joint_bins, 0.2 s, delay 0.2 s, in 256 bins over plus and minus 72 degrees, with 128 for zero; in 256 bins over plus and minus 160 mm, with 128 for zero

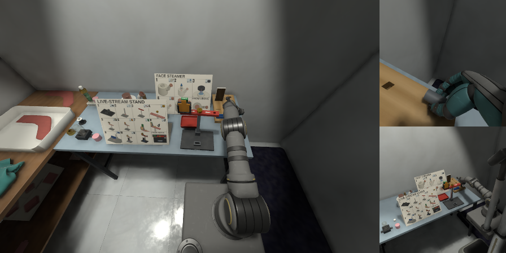R joints -4 71 -20 53 -32 37 123, 691 -160 861, 46 0 -89, -1 -100 0, 17, tips 13 23 104, 20 53 105, 5 52 106. Torso joints 577. Base. Head 2 52. Camera 16 162 1543, 62 2 -78, 4 -100 0

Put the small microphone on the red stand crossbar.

128 126 128 128 128 129 126 6 128 128 128 128 128 128 128 128 128 128 128 128 128 128 128
